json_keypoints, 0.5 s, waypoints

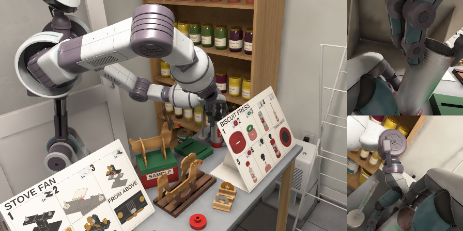R 655 -118 141, 2 0 -100, 73 68 2, 42, tips 21 26 153, 33 89 155, 9 90 154. L 663 -115 19, -53 -52 -67, -70 71 0, 33, tips 21 -21 153, 22 -94 155, 9 -56 79. Base. Camera 333 -1318 840, 9 88 -47, 99 -15 -8
{"right": {"points": [653.1, -118.7, 260.6, 632.3, -139.4, 140.2, 678.1, -96.9, 141.2], "thumb": [21.0, 26.4, 152.9], "index": [33.5, 88.6, 154.5], "middle": [8.5, 89.8, 154.4]}, "left": {"points": [726.3, -52.6, 99.3, 644.4, -96.2, 18.7, 681.9, -134.0, 18.7], "thumb": [21.5, -21.1, 153.2], "index": [21.6, -93.6, 154.7], "middle": [8.6, -55.9, 79.1]}, "base": [0.0, 0.0, 0.000]}

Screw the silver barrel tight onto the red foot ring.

{"right": {"points": [654.6, -118.5, 260.0, 632.0, -118.4, 139.7, 679.8, -122.4, 140.3], "thumb": [23.6, 55.1, 145.9], "index": [31.8, 72.9, 151.5], "middle": [8.6, 73.9, 149.6]}, "left": {"points": [726.1, -53.6, 99.4, 649.5, -102.5, 18.8, 676.5, -129.8, 18.8], "thumb": [25.0, -51.4, 147.0], "index": [25.9, -63.8, 147.7], "middle": [8.7, -55.2, 79.7]}, "base": [0.0, 0.2, 0.000]}
